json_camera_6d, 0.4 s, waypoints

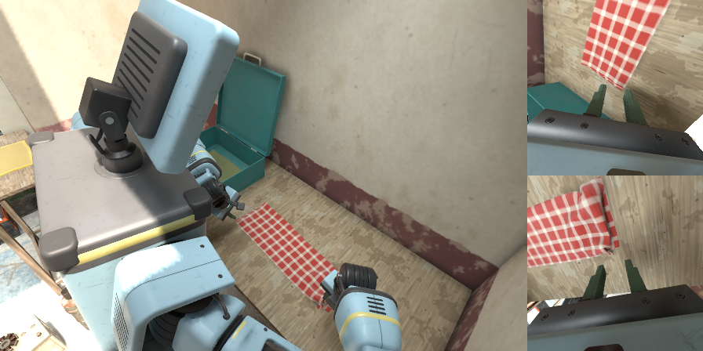R 202 374 821, -8 61 79, 63 64 -43, 35. L -105 140 1070, 33 42 84, -57 80 -18, 32. Base. Camera 924, 2 -75 -66
{"right": {"position": [0.202, 0.374, 0.821], "rotation": [0.769, -0.462, 0.442, 0.634, 0.641, -0.434], "gripper": 0.035}, "left": {"position": [-0.105, 0.140, 1.070], "rotation": [0.757, 0.418, -0.503, -0.567, 0.803, -0.184], "gripper": 0.032}, "base": [0.000, 0.000, 0.000]}

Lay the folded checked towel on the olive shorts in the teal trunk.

{"right": {"position": [0.206, 0.305, 0.827], "rotation": [0.822, -0.369, 0.433, 0.565, 0.622, -0.543], "gripper": 0.040}, "left": {"position": [-0.079, 0.115, 1.041], "rotation": [0.871, 0.189, -0.453, -0.408, 0.791, -0.455], "gripper": 0.040}, "base": [0.000, 0.000, 0.000]}
